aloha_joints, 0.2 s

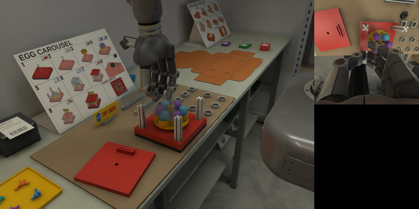R joints 5 21 5 123 -24 42 89, 498 -31 982, 1 -11 -99, 1 -99 11, 0, tips 0 -12 176, 30 9 178, 0 9 178, -30 10 178. Torso joints 820. Base. Camera 87 510 1314, 53 -70 -48, -81 -59 -4
[0.079, 0.366, 0.085, 2.153, -0.423, 0.734, 1.557, 0.00, 0.000, -0.012, 0.176, 0.030, 0.009, 0.178, 0.000, 0.009, 0.178, -0.030, 0.010, 0.178, 0.820, 0.000, 0.000, 0.000]

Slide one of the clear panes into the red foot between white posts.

[0.064, 0.428, 0.067, 2.164, -0.421, 0.647, 1.607, 0.00, 0.000, 0.003, 0.169, 0.030, 0.001, 0.175, 0.000, 0.000, 0.174, -0.030, 0.003, 0.175, 0.820, 0.000, 0.000, 0.000]
